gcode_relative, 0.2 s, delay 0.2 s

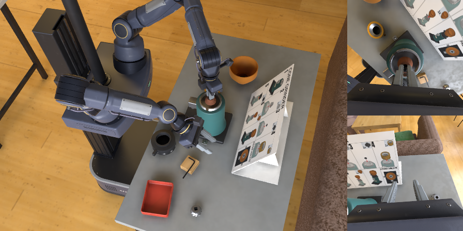R 548 -278 268, 69 -2 -72, -3 -100 0, 40. L 493 -40 240, 0 0 -100, 67 -74 0, 8. Base. Camera 714 -918 1503, -22 50 -84, 96 28 -9

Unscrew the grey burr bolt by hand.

T2 G91 G1 X0.0 Y0.0 Z0.0 A0.1 B0.0 C23.3 S0.0
